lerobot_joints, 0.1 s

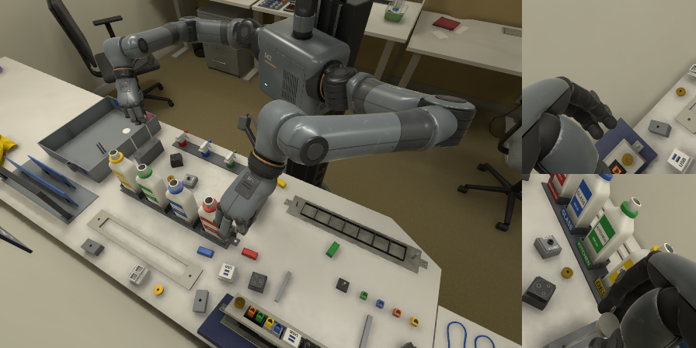R joints 38 76 -24 110 101 -71 -23, 559 -255 183, -1 0 -100, 50 86 -1, 24, tips 17 26 123, 25 67 124, 6 65 124, -13 40 67. L joints 81 104 -63 101 -89 70 -149, 548 357 314, -1 0 -100, -98 -19 1, 54, tips 17 -11 124, 27 -82 125, 6 -82 125, -13 -40 67. Torso joints 576. Base. Camera 668 582 794, -37 -48 -79, -79 62 0
{"right_j1.pos": 38.1, "right_j2.pos": 76.1, "right_j3.pos": -24.0, "right_j4.pos": 109.8, "right_j5.pos": 101.1, "right_j6.pos": -70.6, "right_j7.pos": -23.0, "right_grip.pos": 25, "right_thumb_x.pos": 16.9, "right_thumb_y.pos": 25.8, "right_thumb_z.pos": 123.4, "right_index_x.pos": 25.3, "right_index_y.pos": 66.9, "right_index_z.pos": 124.4, "right_middle_x.pos": 5.6, "right_middle_y.pos": 65.4, "right_middle_z.pos": 124.5, "right_ring_x.pos": -13.1, "right_ring_y.pos": 40.2, "right_ring_z.pos": 67.1, "left_j1.pos": 80.8, "left_j2.pos": 103.7, "left_j3.pos": -63.5, "left_j4.pos": 100.7, "left_j5.pos": -88.8, "left_j6.pos": 70.3, "left_j7.pos": -148.8, "left_grip.pos": 57, "left_thumb_x.pos": 16.6, "left_thumb_y.pos": -11.2, "left_thumb_z.pos": 123.7, "left_index_x.pos": 26.8, "left_index_y.pos": -82.3, "left_index_z.pos": 125.1, "left_middle_x.pos": 5.6, "left_middle_y.pos": -82.0, "left_middle_z.pos": 125.1, "left_ring_x.pos": -13.1, "left_ring_y.pos": -40.2, "left_ring_z.pos": 66.7, "t1.pos": 575.9, "forward.pos": 0.0, "left.pos": 0.0, "turn_left.pos": 0.0}

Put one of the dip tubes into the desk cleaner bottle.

{"right_j1.pos": 38.1, "right_j2.pos": 76.1, "right_j3.pos": -24.0, "right_j4.pos": 109.8, "right_j5.pos": 101.1, "right_j6.pos": -70.6, "right_j7.pos": -23.0, "right_grip.pos": 17, "right_thumb_x.pos": 16.9, "right_thumb_y.pos": 29.8, "right_thumb_z.pos": 123.4, "right_index_x.pos": 25.3, "right_index_y.pos": 62.9, "right_index_z.pos": 124.4, "right_middle_x.pos": 5.6, "right_middle_y.pos": 60.4, "right_middle_z.pos": 124.5, "right_ring_x.pos": -13.1, "right_ring_y.pos": 40.2, "right_ring_z.pos": 67.2, "left_j1.pos": 80.8, "left_j2.pos": 103.7, "left_j3.pos": -63.5, "left_j4.pos": 100.7, "left_j5.pos": -88.8, "left_j6.pos": 70.3, "left_j7.pos": -148.8, "left_grip.pos": 57, "left_thumb_x.pos": 16.8, "left_thumb_y.pos": -11.8, "left_thumb_z.pos": 123.7, "left_index_x.pos": 26.9, "left_index_y.pos": -82.4, "left_index_z.pos": 125.1, "left_middle_x.pos": 5.6, "left_middle_y.pos": -82.0, "left_middle_z.pos": 125.1, "left_ring_x.pos": -13.1, "left_ring_y.pos": -40.2, "left_ring_z.pos": 66.8, "t1.pos": 575.9, "forward.pos": 0.0, "left.pos": 0.0, "turn_left.pos": 0.0}
